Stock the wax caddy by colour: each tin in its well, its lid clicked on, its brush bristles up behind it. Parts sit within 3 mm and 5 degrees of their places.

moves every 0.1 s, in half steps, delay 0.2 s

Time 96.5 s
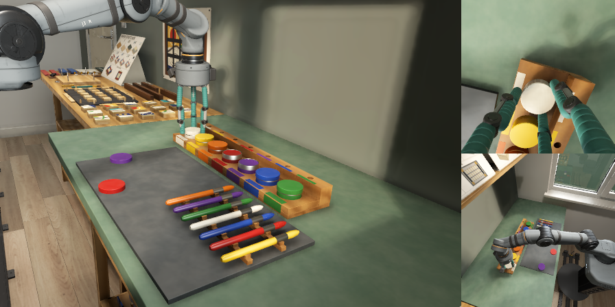C520 R473576515502600503495497600055e439490466

R500500500500500500511
hold
hold
hold
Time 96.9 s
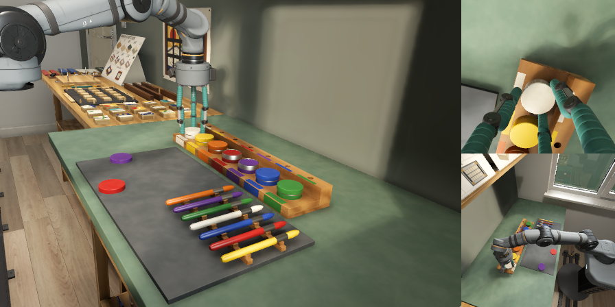C520 R473576515502600503495498600058e439490466

R500498500
R500488500
R496478495
R481478480e497468477
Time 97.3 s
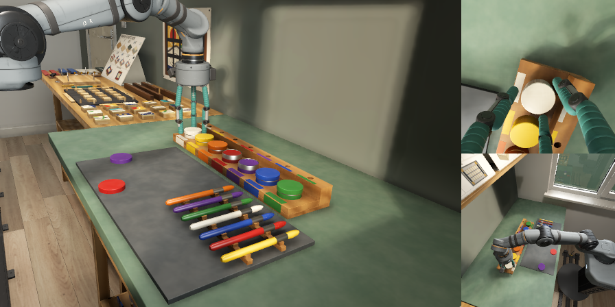C520 R473575515502600503495497600066e439489466

R465484460
R451492440499500502500
R439500429
R433506423
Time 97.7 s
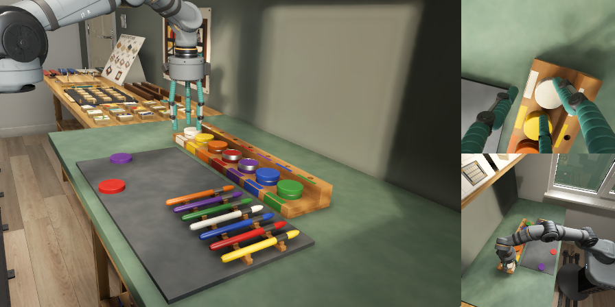C520 R468571509503600503495497600066e437482461

R434506421498500503500
R434506421
R434506421496500503500
R433508423
